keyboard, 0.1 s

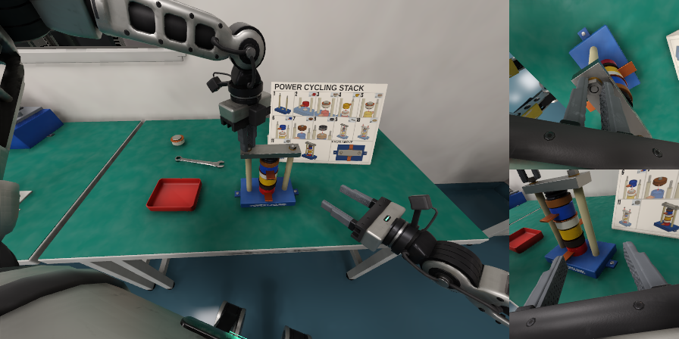R 205 356 246, -60 18 78, 80 0 61, 68. L -18 271 354, 0 100 1, 71 -1 70, 16. Base. Head 17 46. Camera 490, 0 72 70, 100 0 0

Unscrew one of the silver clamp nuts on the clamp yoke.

L> q11 x16
